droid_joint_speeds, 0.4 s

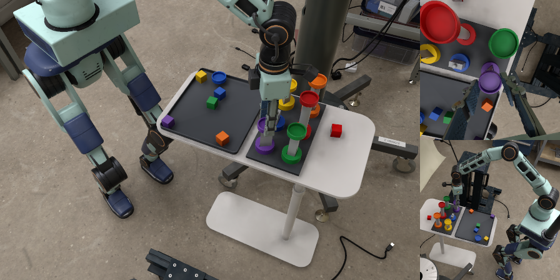R joints -2 54 23 81 -25 50 -18, 591 166 824, 0 0 -100, 77 -64 0, 46. Torso joints 342. Base. Camera 933 -329 1519, -46 40 -79, 71 70 -6

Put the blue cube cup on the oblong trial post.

[0.00, -0.01, 0.00, 0.00, 0.00, 0.01, 0.00, 0.57, 0.000, 0.000, 0.000, 0.000]
